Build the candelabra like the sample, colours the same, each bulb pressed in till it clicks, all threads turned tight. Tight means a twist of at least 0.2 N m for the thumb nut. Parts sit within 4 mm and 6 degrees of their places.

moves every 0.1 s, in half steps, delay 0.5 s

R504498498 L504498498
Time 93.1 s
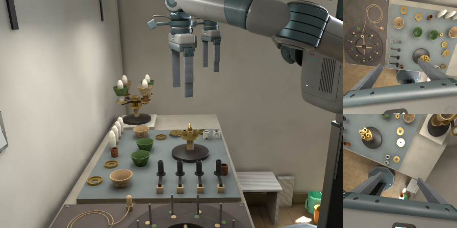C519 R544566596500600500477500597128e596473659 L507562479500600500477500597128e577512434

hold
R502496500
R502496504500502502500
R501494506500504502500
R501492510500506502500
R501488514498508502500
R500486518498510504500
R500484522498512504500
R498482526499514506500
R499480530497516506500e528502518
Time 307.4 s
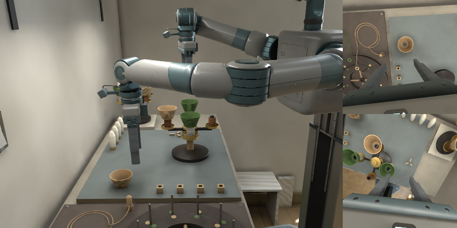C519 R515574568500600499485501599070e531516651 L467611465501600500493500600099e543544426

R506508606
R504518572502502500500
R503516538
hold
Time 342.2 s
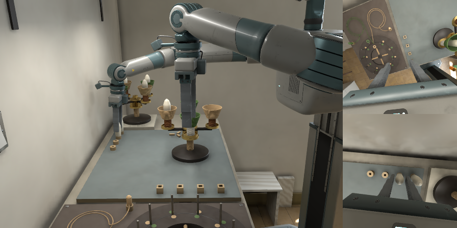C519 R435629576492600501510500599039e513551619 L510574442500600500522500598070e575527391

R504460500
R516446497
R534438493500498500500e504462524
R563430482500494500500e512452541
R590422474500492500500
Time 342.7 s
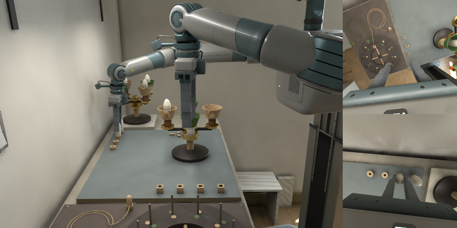C519 R435629576492600501510500599027e513551619 L510574442500600500521500598070e575527391

R613418466498490498500
R625416463498490498500
R629416460500488498500
R631418460500488498500
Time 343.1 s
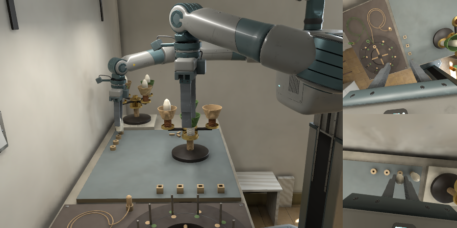C519 R438620575491600501509500600027e514545623 L510574442500600500522500598070e575527391

R631418460500488498500
R629418458500488498500
R631418458500488496500
R631418458500488496500
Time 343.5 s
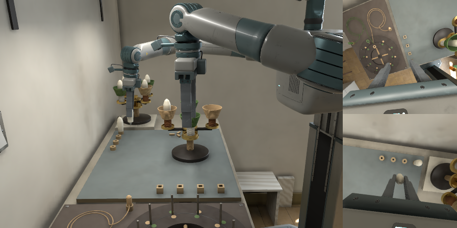C519 R456607569490600500504500600027e518536634 L510574442500600500521500598070e575527391

R629416460500488498500e510448497
R629418460500488498500e509446493
R631418460500488498500e509442487
R631424458500488498500e506444481
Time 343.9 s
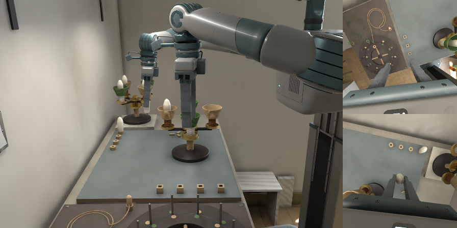C519 R473596563490600500498500600027e520531638 L510574442500600500521500598070e575527391

R627442460500490498500
R615466464500490498500
R588510474
R557548483500494498500
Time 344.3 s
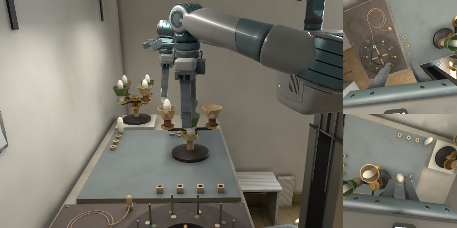C519 R493584557491600499492500600027e522523639 L510574442500600500521500598070e575528392

R529564491
R514560497
R506540499
R504520502
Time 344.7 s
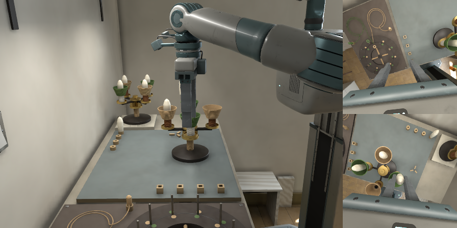C519 R511575551490600499486500599027e523515637 L510574442500600500521500598070e575527392

hold
hold
hold
hold
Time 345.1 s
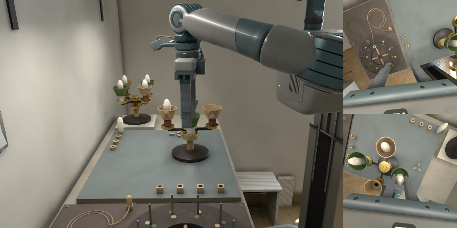C519 R516584549491600499484500599027e521519635 L510574442500600500521500598070e575527392

R500506502
R500512502e500502498
R502516502e498508498
R502516502e498508498
R502518502
R502522502
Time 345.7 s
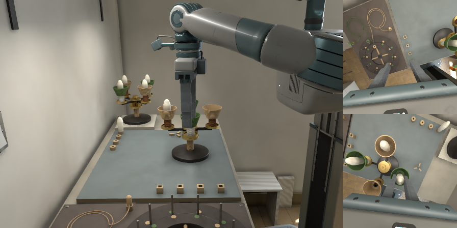C519 R517586549492600498484500599027e521520635 L510574442500600500521500598070e575527392

R502528502
R502532502
R502534502
R502538502
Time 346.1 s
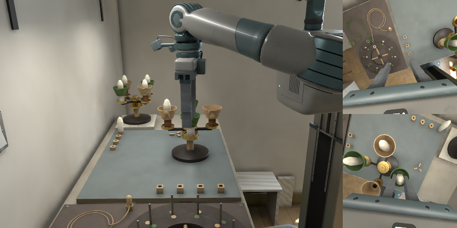C519 R516589549491600499484500599027e521521635 L510574442500600500521500598070e575527392

R502538500
hold
hold
hold
